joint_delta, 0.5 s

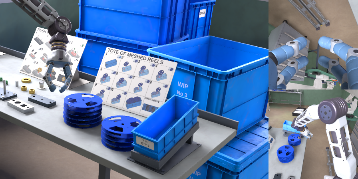R joints 44 22 108 -42 59 16, 551 -453 252, -41 -40 -82, 80 -59 -11, 17, tips 18 -17 147, 18 16 146, -18 16 146, -18 -17 146. Torso joints 389. Base. Camera -477 -1511 802, 78 53 -35, 58 -81 8

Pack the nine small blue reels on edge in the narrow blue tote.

R362552494418473220501t500500500i500501500m500501500r500499500
